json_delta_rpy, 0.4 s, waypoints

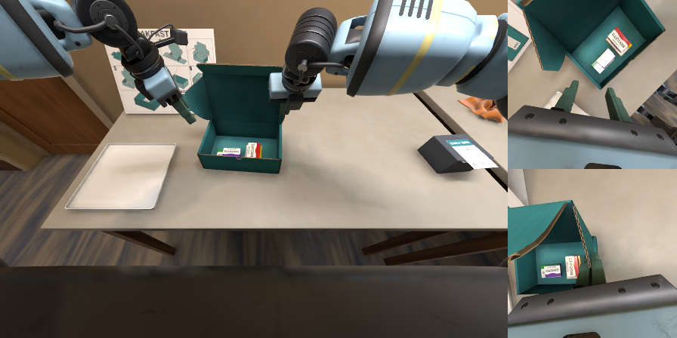R 617 -89 180, 43 2 -90, 5 -100 0, 2. L 574 175 205, 18 -24 -95, -88 -48 -4, 51. Base. Head 0 55. Camera 199 0 480, 57 0 -82, 0 -100 0

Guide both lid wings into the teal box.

{"right": {"position": {"x": -0.5, "y": -0.4, "z": 0.1}, "rotation": {"roll": 0.3, "pitch": -0.3, "yaw": 0.3}, "grip": 0.00}, "left": {"position": {"x": 40.1, "y": 31.7, "z": 28.9}, "rotation": {"roll": -7.6, "pitch": -0.4, "yaw": 14.2}, "grip": 0.41}, "base": {"forward": -0.1, "left": -0.4, "turn_left": 0.0}, "head": {"pan": 0.7, "tilt": -0.3}}
